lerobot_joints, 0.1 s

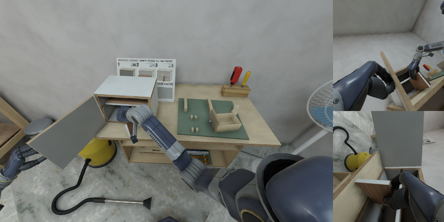R joints -9 37 -19 83 7 -63 -47, 630 -1 95, 60 -25 -75, 43 90 4, 7, tips 14 35 124, 24 56 126, 7 57 125, -10 43 56, -22 42 51. L joints 56 66 -118 25 30 103 59, 536 339 114, 41 -86 -29, -13 26 -96, 7, tips 19 -35 124, 20 -55 125, 4 -59 127, -12 -50 122, -28 -52 109. Torso joints 581. Base. Head -20 43. Camera 111 -27 598, 69 -25 -68, -34 -94 0
{"right_j1.pos": -8.7, "right_j2.pos": 37.1, "right_j3.pos": -19.5, "right_j4.pos": 82.8, "right_j5.pos": 7.5, "right_j6.pos": -63.0, "right_j7.pos": -47.0, "right_grip.pos": 7, "right_thumb_x.pos": 14.4, "right_thumb_y.pos": 34.5, "right_thumb_z.pos": 124.3, "right_index_x.pos": 23.6, "right_index_y.pos": 55.7, "right_index_z.pos": 125.5, "right_middle_x.pos": 7.0, "right_middle_y.pos": 56.8, "right_middle_z.pos": 125.2, "right_ring_x.pos": -9.7, "right_ring_y.pos": 42.8, "right_ring_z.pos": 55.7, "right_little_x.pos": -21.9, "right_little_y.pos": 41.5, "right_little_z.pos": 50.7, "left_j1.pos": 55.7, "left_j2.pos": 65.8, "left_j3.pos": -117.6, "left_j4.pos": 25.1, "left_j5.pos": 29.9, "left_j6.pos": 103.4, "left_j7.pos": 59.3, "left_grip.pos": 8, "left_thumb_x.pos": 19.2, "left_thumb_y.pos": -34.8, "left_thumb_z.pos": 123.8, "left_index_x.pos": 20.3, "left_index_y.pos": -55.1, "left_index_z.pos": 125.0, "left_middle_x.pos": 3.5, "left_middle_y.pos": -59.1, "left_middle_z.pos": 127.0, "left_ring_x.pos": -12.4, "left_ring_y.pos": -50.5, "left_ring_z.pos": 121.8, "left_little_x.pos": -28.1, "left_little_y.pos": -52.3, "left_little_z.pos": 109.2, "t1.pos": 581.0, "forward.pos": 0.0, "left.pos": 0.0, "turn_left.pos": 0.0, "pan.pos": -20.0, "tilt.pos": 42.9}

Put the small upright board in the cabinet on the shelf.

{"right_j1.pos": -8.7, "right_j2.pos": 37.3, "right_j3.pos": -19.4, "right_j4.pos": 82.4, "right_j5.pos": 7.6, "right_j6.pos": -62.9, "right_j7.pos": -47.1, "right_grip.pos": 0, "right_thumb_x.pos": 17.0, "right_thumb_y.pos": 52.6, "right_thumb_z.pos": 118.2, "right_index_x.pos": 21.6, "right_index_y.pos": 46.4, "right_index_z.pos": 122.0, "right_middle_x.pos": 5.8, "right_middle_y.pos": 48.4, "right_middle_z.pos": 121.3, "right_ring_x.pos": -9.8, "right_ring_y.pos": 43.1, "right_ring_z.pos": 55.5, "right_little_x.pos": -21.6, "right_little_y.pos": 41.5, "right_little_z.pos": 50.7, "left_j1.pos": 55.3, "left_j2.pos": 65.7, "left_j3.pos": -117.5, "left_j4.pos": 24.5, "left_j5.pos": 29.8, "left_j6.pos": 103.5, "left_j7.pos": 59.1, "left_grip.pos": 0, "left_thumb_x.pos": 11.4, "left_thumb_y.pos": -43.8, "left_thumb_z.pos": 120.7, "left_index_x.pos": 20.2, "left_index_y.pos": -48.7, "left_index_z.pos": 122.8, "left_middle_x.pos": 4.6, "left_middle_y.pos": -50.7, "left_middle_z.pos": 123.2, "left_ring_x.pos": -12.5, "left_ring_y.pos": -50.4, "left_ring_z.pos": 121.8, "left_little_x.pos": -28.0, "left_little_y.pos": -52.2, "left_little_z.pos": 109.2, "t1.pos": 580.7, "forward.pos": 0.0, "left.pos": 0.0, "turn_left.pos": 0.0, "pan.pos": -20.0, "tilt.pos": 42.9}
